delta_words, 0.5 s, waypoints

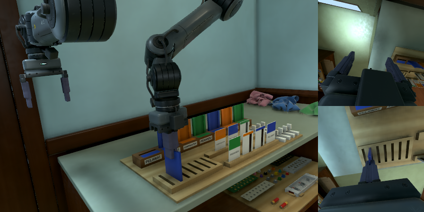R 11 253 588, 0 100 0, 82 0 57, 2. L -340 90 677, 0 100 0, 82 0 57, 94. Base. Camera 349, -2 20 98, 100 9 0

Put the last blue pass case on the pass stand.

R left 1 up 25 away 1 close 2 L right 0 B500500500
